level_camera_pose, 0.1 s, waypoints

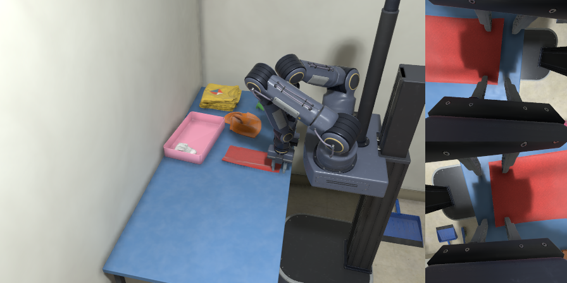R 304 1143 1396, -6 100 -6, -94 -4 34, 38. L 266 1144 1293, -1 100 9, 94 4 -33, 38. Base. Camera 1159, -2 60 80, 100 3 0
R576786599494600494406496534038 L566786573499600509594504467038 B500500500

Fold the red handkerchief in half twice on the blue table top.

R576786599494600494406497534038 L566787573499600509594504467038
